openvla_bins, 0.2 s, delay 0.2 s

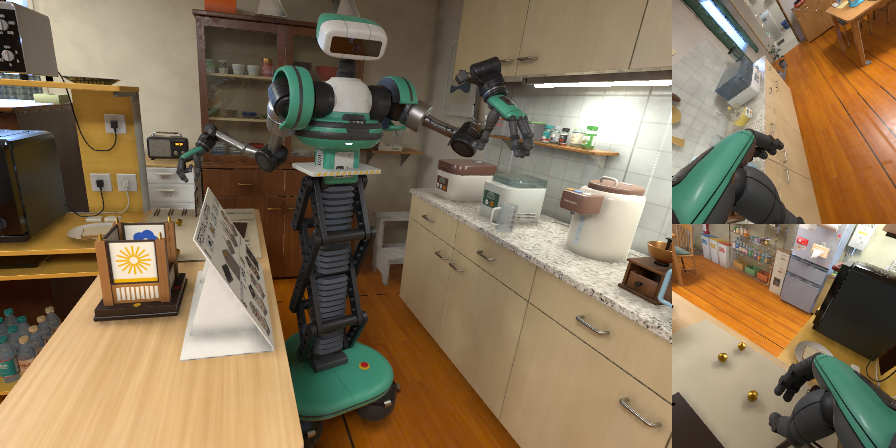R -587 -184 1524, 9 100 1, -90 8 -43, 20, tips 15 29 125, 24 64 125, 6 65 126, -10 40 66, -21 40 59. L 424 -194 975, -6 95 32, -47 -31 83, 96, tips 15 12 123, 21 -106 124, 4 -106 125, -13 -107 122, -28 -104 102. Base. Camera 1367, 6 -95 -32

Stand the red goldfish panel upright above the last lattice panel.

124 133 150 124 139 130 54 128 128 128 128 128 128 128 128 128 128 128 128 128 128 128 128 128 128 128 128 128 255 128 128 128 128 128 128 128 128 128 128 128 128 128 128 128 128 128 128
